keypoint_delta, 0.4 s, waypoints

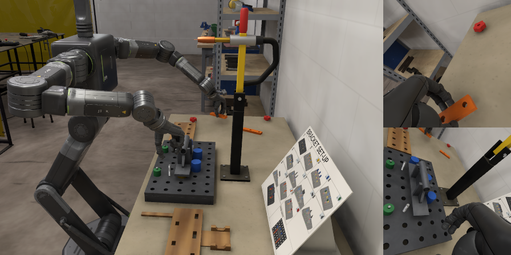R -77 499 971, 0 100 0, 69 -1 72, 42, tips 15 18 124, 24 75 125, 6 75 125, -10 40 66, -22 39 59. L 161 654 1759, 1 100 2, -63 2 -77, 21, tips 15 -28 124, 24 -64 126, 6 -64 125, -10 -41 57, -21 -40 52. Base. Camera 670, 0 39 92, 100 0 0

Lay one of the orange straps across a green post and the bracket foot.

R500500500t500500500m500500500r500500500l500500500 L455486421502499518497500476t501484495i499509497m500508497r499499499l500499499 B500500500
